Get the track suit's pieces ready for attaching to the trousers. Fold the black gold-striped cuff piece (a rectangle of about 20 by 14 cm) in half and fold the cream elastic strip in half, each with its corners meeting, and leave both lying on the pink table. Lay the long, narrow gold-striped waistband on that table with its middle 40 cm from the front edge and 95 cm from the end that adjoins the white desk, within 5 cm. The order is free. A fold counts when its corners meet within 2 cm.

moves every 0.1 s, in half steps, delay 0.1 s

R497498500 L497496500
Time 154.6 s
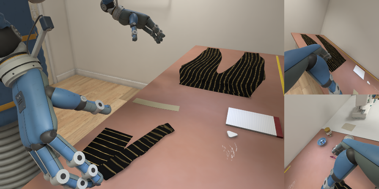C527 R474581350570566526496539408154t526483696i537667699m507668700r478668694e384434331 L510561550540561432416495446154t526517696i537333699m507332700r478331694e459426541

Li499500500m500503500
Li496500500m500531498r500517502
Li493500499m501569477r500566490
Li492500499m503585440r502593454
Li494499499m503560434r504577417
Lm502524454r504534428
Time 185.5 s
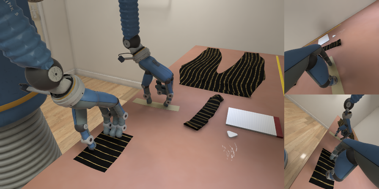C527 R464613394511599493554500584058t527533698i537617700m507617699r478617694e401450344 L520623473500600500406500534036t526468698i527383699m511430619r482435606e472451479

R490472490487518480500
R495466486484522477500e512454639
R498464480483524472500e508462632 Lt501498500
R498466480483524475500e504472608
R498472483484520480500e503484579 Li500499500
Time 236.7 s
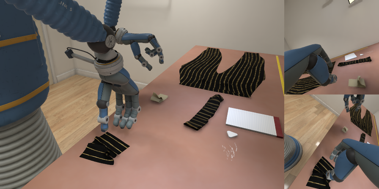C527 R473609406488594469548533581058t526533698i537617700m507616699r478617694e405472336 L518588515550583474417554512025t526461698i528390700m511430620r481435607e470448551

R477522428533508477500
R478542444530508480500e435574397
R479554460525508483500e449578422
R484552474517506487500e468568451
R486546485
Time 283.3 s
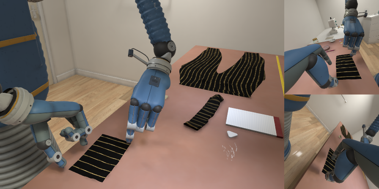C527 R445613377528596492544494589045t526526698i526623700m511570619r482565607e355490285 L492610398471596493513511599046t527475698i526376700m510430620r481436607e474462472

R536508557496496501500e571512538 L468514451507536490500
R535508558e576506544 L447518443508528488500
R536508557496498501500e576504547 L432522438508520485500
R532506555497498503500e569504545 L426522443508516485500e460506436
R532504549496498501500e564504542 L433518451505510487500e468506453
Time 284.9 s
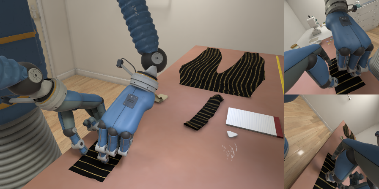C527 R457616393526596489542499591045t526526698i526623700m511570619r482565607e374494296 L477616383483598508542500591046t527475698i526376700m510430620r481436607e463464450

hold
hold
Rt500505500i500499500 Lt500498500
R497502503t500510500i500491500 L499502501t500489500i501509500
R496508501499500501500i501488500 L499506501t500487500i501512500
R496512501t500507500i500495500 L499510501500498500500t500494500i501512500
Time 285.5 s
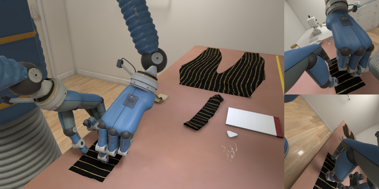C527 R457616393526596489542499591039t526531698i526621700m511570619r482565607e374494296 L477616383483598508542500591042t527471698i527377700m510430620r481436607e463464450

R496514501499498501500t500505500i501495500 L497510503t500495500i500505500
R496512501t501507499i501494499m500500499r500500498 L497510503
R496512501499498501500t500502500i500497500m499501501r500499500 L497512503501498499500t500489498i500508498m500500497r500499497
R496512501 L497512503t500497499i500503499m500499500r500500499
R496514501r500500501 L497512503t500493499i500507499m500500497r500500497
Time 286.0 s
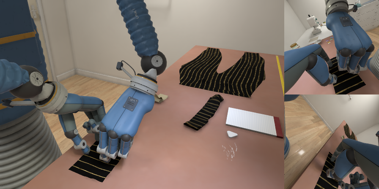C527 R456619393525596488541500591023t527541698i528610699m511570619r482565606e375495297 L477619383483598508541500591024t527460698i528389699m511430619r481435606e464466450

R496514501 L497514503t499505501i499497501m500500502r500500502
R497516503 L499516501m500500502
R497518503 L499518501t500505501
R497518503 L499516501
L500510503
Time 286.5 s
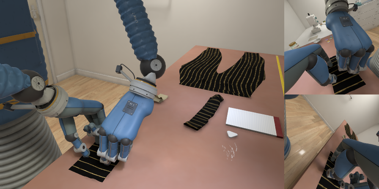C527 R456622393525596488541501591026t526539698i527612700m510570620r482565607e376497297 L477622383483598509541499591025t526460698i527389700m511430619r481435607e464469449

R497510500499500501500
hold
hold
Rt500500499
Ri501500500
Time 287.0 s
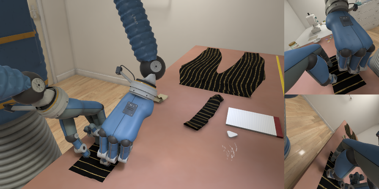C527 R456622393525596489541500591026t526539698i527611700m510570620r482565607e376497297 L477623383483598509541499591026t527461698i527389700m511430619r481435607e464470448

L498506504t499501500i500500501
R497510500499500501500m499500500 L498508504
Rt500501500i500499500r500500499
R494510500499500501500t501505500i501495500m500500496r500500496 L498510504
Rt501510499i501492499m501499495r500500495 Li499499500
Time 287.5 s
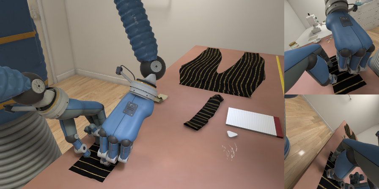C527 R456622393525596489541500591025t526539697i528610699m510570620r482565607e376498297 L477623382483598508541499591026t527461698i528390700m511430619r481435607e464470449

Rt501510498i501491498m501499495r500500495 Lt498500499
Rt501505499i501494499m501500495r500500495
R496508498t501499500i500499500m500500495r500500495
Rm500500495r500501495 Li499498500
Rt500496501i499502501m500500495 Lt499499500
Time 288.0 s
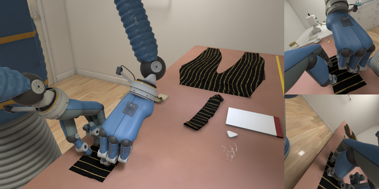C527 R456623393525596490541499591013t526548696i528604698m511570613r482565599e376498297 L477623382483598508541500591026t526462697i528390700m511430620r481435607e464470449

R496510498499500501500m500501498r500502499 L498508507500500500500
R496510498500500500500i500503501m500500502r500500502 Lt500499500i500502500m500500499r500500499
Rm500500504r500500504 L498508507499498501500t500496500i500505499m500500496r500500497
Rt500497501m500500505r500499505 Lt501492499i501509498m500501495r500500495
Rt500496501i499503501m500500505r500499504 Lm500501495r500500495
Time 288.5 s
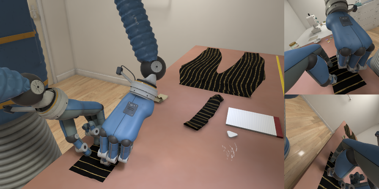C527 R456623393525596490541499591015t526546697i528605699m511570610r482566598e375498297 L477623382483598508541500591025t527461697i528392699m511430618r481435606e464470449

Rm500500505r500499504 L494508503t500496500i500503500m500500495r500500495
Rr500500503 Lt500498500i500498501m500500495r500499495
Rm499500503 Lt499499500m500500495r500499496
Lt499499500m500499496r500499497
Lt499500501i499498501m500499499r500499500
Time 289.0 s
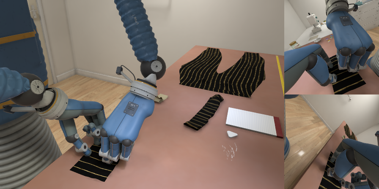C527 R456623393525596490541499591015t526546697i528604699m511570616r482565603e375498297 L477623383483598508540499592019t527459697i529397699m511430610r481434597e464470449

L496508501499502501500m500500503r500500502
Lm500500505r500501504
Rr500499501 Lt500499500m500500505r500501504
Lm500500504r500501504
Lm500500503
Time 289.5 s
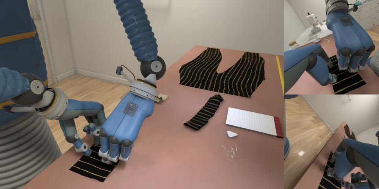C527 R456623393525596490541499591015t526546697i528604699m510569617r482565604e375498297 L477623383483598509541499591021t527459698i528396699m511430613r481435600e464470448

Rt500494501i499506501 Lm500500503r500500502
Lr500500502
Rt501498501i500502501 Lt499497500i500501500
Rt501504500i500497500m500500499r500501499 Lt500493499i501505499m500500499r500500499
Rt501510498i501491498m500500495r500501496 Lt500487498i501510498m500500496r500500496
Rt502514497i502486497r500500495 Lt500483496i502514496m500500495r500500495
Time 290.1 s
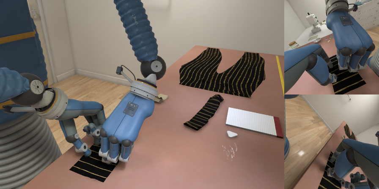C527 R456623393525596490541499591016t526545697i528605699m511569617r482565604e375498297 L477623383483598509541498591018t528458698i529399699m511430616r481435603e464470448

Rt502512498m500500495r500500495 Lt500483496i501511497m500500495r500500495
Rt501507499m500500495r500501495 Lt500488497m500500495r500499496
Rt500505499i501493498m500500495r500501496 L493504501i500503500m500500495r500499496
Rt500504499i501493498m500500495r500501496 Lt499496500i500502500m500500495r500499496
Ri501494499m500500495r500501496 Lt499496500i500503500m500500495r500499496
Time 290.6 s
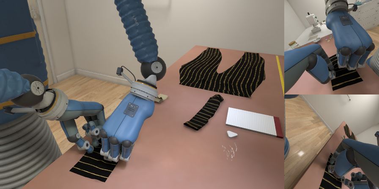C527 R456623393526596491541498591000t528561694i530592696m511570608r482566596e375499296 L477623383483598509541499591000t528442694i531412696m511430607r481434595e464470448

Rt500503500m500501496r500501496 Lt499495500i500503500m500499496r500499496
Rt500503500i500496500m500501497r500501497 Lt500495499i501503500r500498497
Rt500503500m500502497r500502498 L496504501t500494499i501504500m500498498r500498498
Rt500503499i500495499
Rt501504500i501495499 Lt500495499i500504499
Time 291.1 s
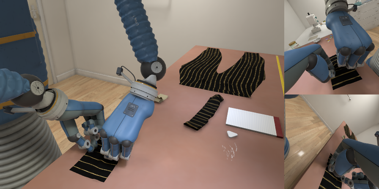C527 R456623393526596490541498591000t528564694i531588697m511571602r482568591e375499296 L477623383483598509541499591000t528438695i532416696m512429602r481432590e464470449

Ri501495499 Lt500494499i500505499
Ri501495499 Lt500494499
Rt500504499i501494499 Li501505499
Lt500492498i501507498
Rt500505499i501493498
R497502497i501493498 L496498501
R497496497 L496492501t500491498i501508498
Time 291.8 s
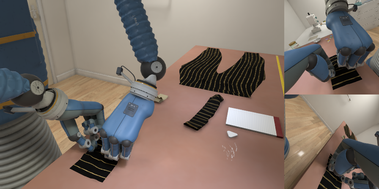C527 R456623393526596491541498591000t527566695i531586697m511572601r482569590e375498296 L477623383483598509541499591000t528437696i531416698m512428601r481431590e464470449

R497488497t501506498i501492498 L496484501i501508497
R496480498t501507498 L497476503
R496472501i501492497 L497470503i501508497e504494507
R496468504t501504499i501495498r500500499 L498466504t500494498i501506498e503492506
R497470506t500502500i500498500 L498468504t500492498i501507498
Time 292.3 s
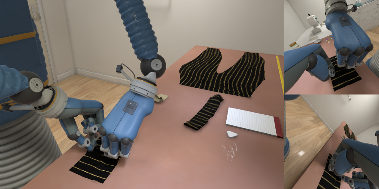C527 R456620392525596490541499591000t527565696i531586698m511572601r482569590e375496296 L477620382483598508541500591000t527437696i531416698m512428601r481431590e464468449

R498474504t501504499i501496499 L498472504t499501502i499498502m499502518r500504516
Rt499498502i499502502m500498519r500496517
Rt500499502i500501502 Lt500498501i500501501
Ri500500501 Lt500498500i500501500
Ri500497500 Lt501491497i502508497m500500498r500500498
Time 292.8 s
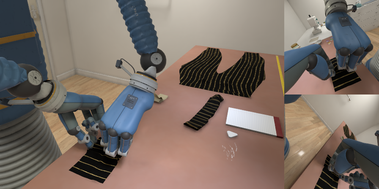C527 R456617393525596490541499591000t526563697i530588700m511569616r482565603e375492296 L477617383483598508541500591000t526438698i530414700m511430619r481435606e464464450

Rt500503499i500496499m500501500 Lt501488496i502512496m500501495r500500495
R499496501t500497500i500502500m500500499 Lt501496498i501504498m500501496r500500497
R497496500501500499500t500486500i498517501 L497496500t500512500i498487501m500500501r500500501
R499496499t501485500i497520501m500500501 L497496497501500499500t500522500i497479501m500499505r500500504
R497498497t500481500i498518499m500500501 L497496494501502499500t500522501i497477501r500500504
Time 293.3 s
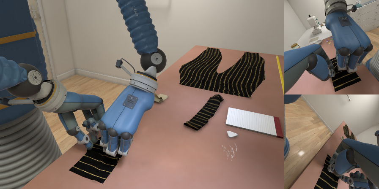C527 R456616392525596490541499591000t526559698i530591700m511570619r482565607e375492296 L477617383482598508541500591000t527438697i531414699m511431615r481435603e463464450

R497498497501500499500i499509499 L497496494
R497498494501500499500 L499496496501502499500i499494499
L497496497
R497498497501500499500 L499496496501500499500
R497498497 L499496496
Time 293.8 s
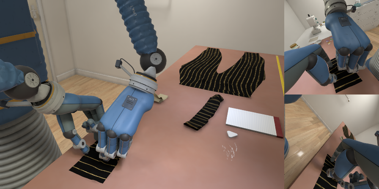C527 R456616391526596491541497591023t526541698i528609700m511570620r482565607e373492295 L476616381483598510542498591024t527460698i528391700m511430620r481435607e462465448

R497498497501500499500 L499498496501502499500
R497504500 L497504497
R497510503 L497512500
R497518503 L499518501
R498522504 L500522503
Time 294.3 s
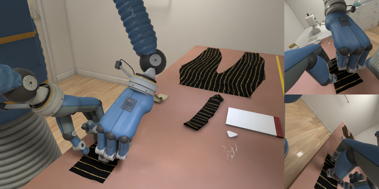C527 R456617390527596492541496591023t526541698i528609700m511570620r482565607e372493294 L476617380484598511543497590024t527460698i528391700m511430620r481435607e461465447

R498522504 L500520503
R498520504 L497520503
R497518503 L497516503
R497516503 L499514501
R497514503 L500512503
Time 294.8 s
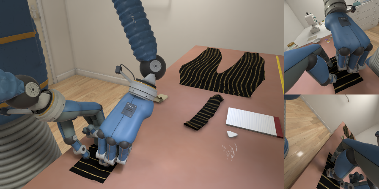C527 R456622390527596492541496591023t526541698i528609700m511570620r482565607e373497295 L476622380484598511543497590024t527460698i528391700m511430620r481435607e462469446

R498512504 L500512503
R497512503 L500510503
hold
Li499498501
hold
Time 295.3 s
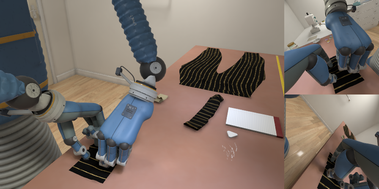C527 R456622391527596491541497591023t525540698i528609700m511570620r482565607e373498295 L476623380483598510543498590023t527460698i528392699m511430620r481435607e462471446

Li499497501
Rt502500501 Lt499499500
Rt502504500i500497500 Lt499496500i499500501
Rt501506500i500495500 Lt500494500i500503501
Ri500495500 Lt500494500i500504501
Ri500495500 Lt500495500i500505500
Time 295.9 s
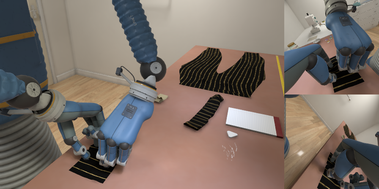C527 R456622390526596490541498591020t525541698i528606700m511570620r482565607e373498295 L476622380483598509543499590018t527456698i528395700m511430620r481435607e462471446

R500510503t501506500i501495500 L500510508t500495500i501506500
Ri501495500 Lt500495500i500502500
Rt501506500i500495500 Lt500495500
Rt501507499i500495500 Lt499495500
Rt502508499i501495500 Lt499495500
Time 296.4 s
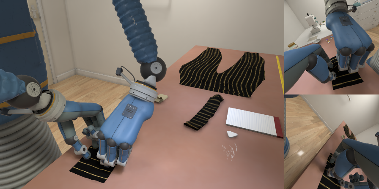C527 R456622390526596490541498591015t525544699i529598700m511570620r482565607e373497295 L476622379483598509543499590009t527448698i529397701m511430620r481435607e463471446

Ri501494500 Lt500495500
Rt502506500i501495500 Lt500495500
Rt502505500i501494500 Lt500495500
Rt502505500i501493500 Lt500495500
Rt501506500i501492500 Lt500495499
